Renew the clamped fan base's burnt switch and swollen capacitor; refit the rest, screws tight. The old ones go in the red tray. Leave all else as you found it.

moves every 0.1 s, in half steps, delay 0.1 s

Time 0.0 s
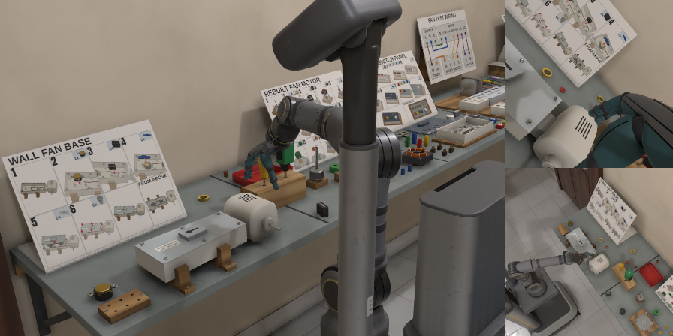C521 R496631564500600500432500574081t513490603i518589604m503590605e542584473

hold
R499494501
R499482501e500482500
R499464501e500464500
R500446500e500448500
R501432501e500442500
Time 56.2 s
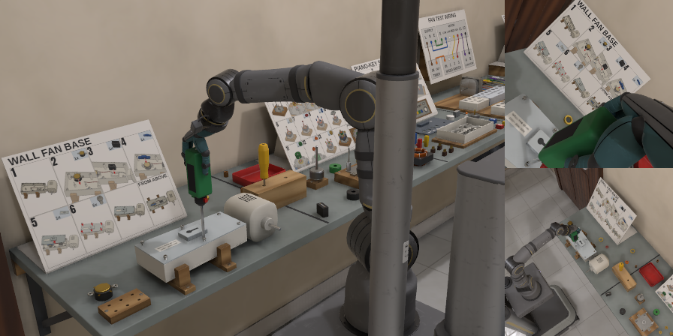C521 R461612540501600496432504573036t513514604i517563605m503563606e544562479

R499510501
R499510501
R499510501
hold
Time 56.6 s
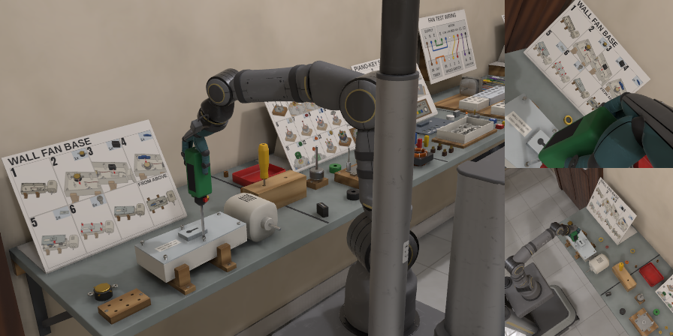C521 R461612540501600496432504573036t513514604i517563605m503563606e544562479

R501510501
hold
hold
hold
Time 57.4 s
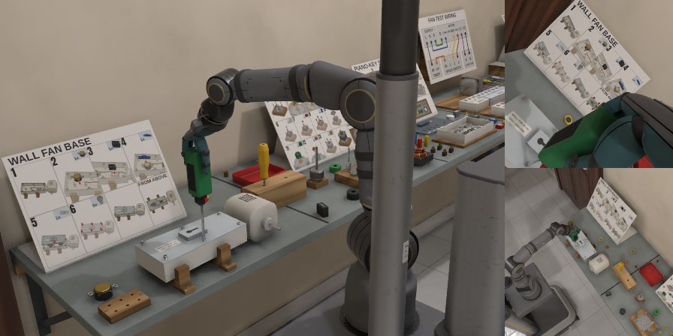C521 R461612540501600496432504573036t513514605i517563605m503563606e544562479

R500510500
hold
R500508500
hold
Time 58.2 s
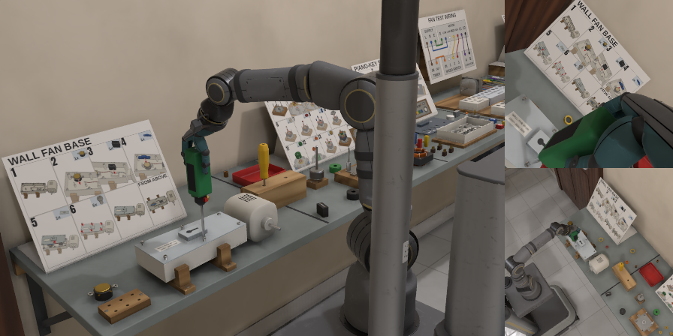C521 R461611540502600496432504573036t512514604i517563605m504563606e544562479

R503474506
R517480517
R538488536
R564494561503500500500
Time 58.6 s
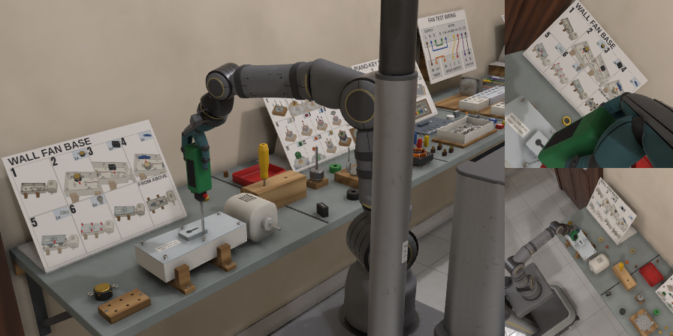C521 R462608541502600496432504573036t512515604i517563605m504564606e545562479

R584496577
R591498584
R585502579
R564512558501500499500
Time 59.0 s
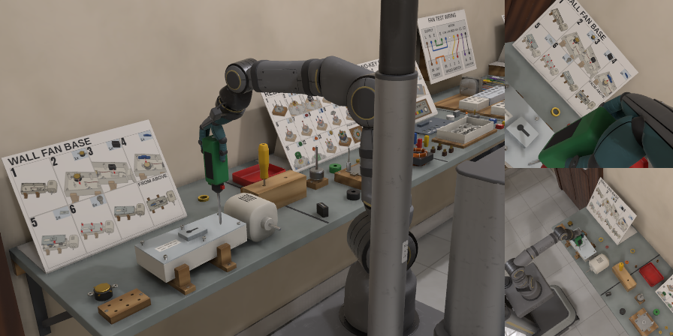C521 R474608552501600497432503573036t512515604i517563605m504564606e549562480

R541520539
R520520519
hold
hold
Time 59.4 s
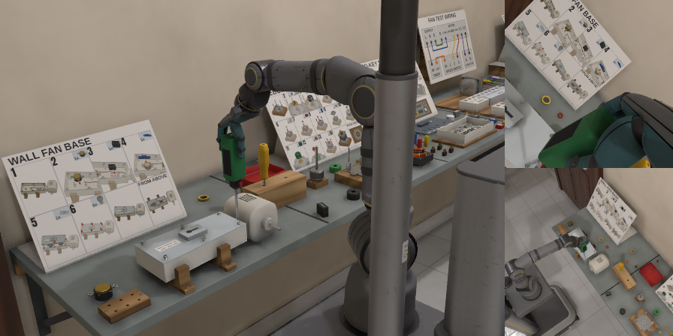C521 R481611558502600498432503573036t512515604i517563605m504564606e548562481

hold
hold
hold
Rt504533489m500488496
hold
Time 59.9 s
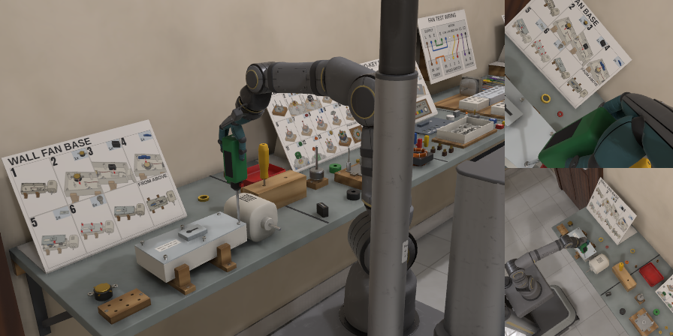C521 R481611559502600498432503573036t512515604i517563605m504564606e548562481

R499498501
hold
hold
hold
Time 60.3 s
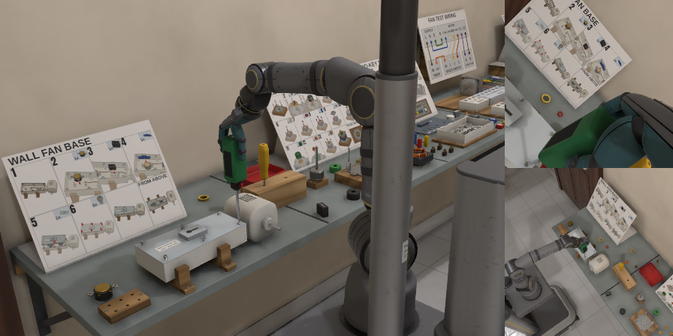C521 R481611559502600498432503573036t513514605i517563605m503563606e548562481

R500500500
R500504500
R499508499
R500512500
R500512500
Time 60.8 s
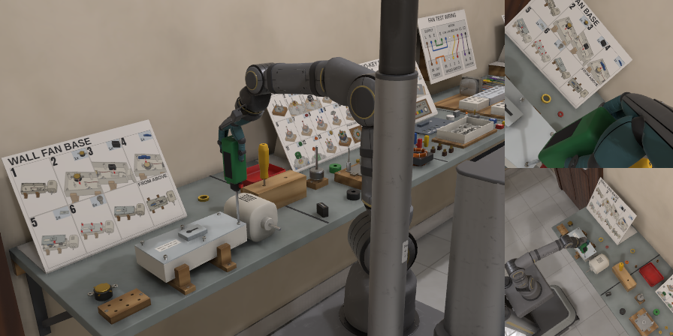C521 R481612558502600498432503573036t513514605i517563605m503563606e548562481

R500514500
R500514500
R501512501
R501510501
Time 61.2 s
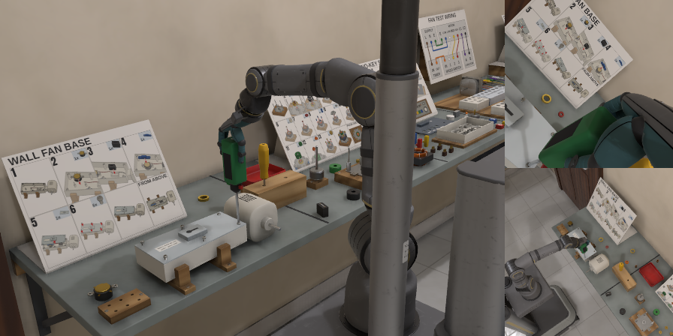C521 R481613558502600498432502573036t513514605i517563605m503563605e548562481

R501506501
hold
hold
R500508503
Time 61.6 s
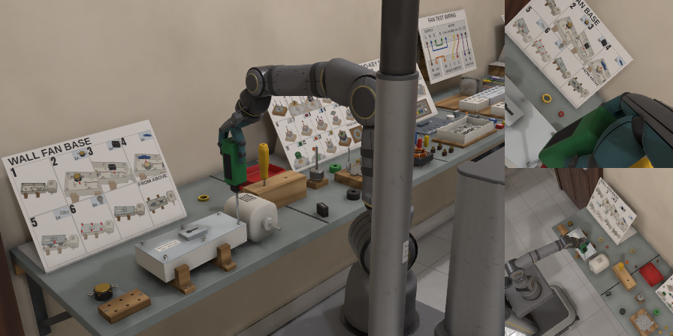C521 R481613558502600498432502574036t513514605i517563605m503563605e548562481

hold
hold
hold
hold
